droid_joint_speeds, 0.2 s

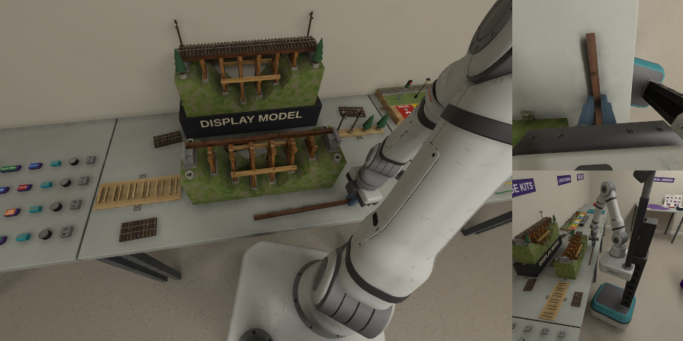R joints 17 21 144 1 16 52, 358 -91 15, 0 1 -100, -94 -35 0, 11. Torso joints 503. Base. Head 10 57. Camera -7 162 672, 54 10 -84, 17 -98 0

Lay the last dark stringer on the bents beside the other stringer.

[0.00, -0.10, 0.00, 0.00, 0.09, 0.00, 0.95, 0.001, 0.000, 0.000, 0.00, 0.00, 0.00]
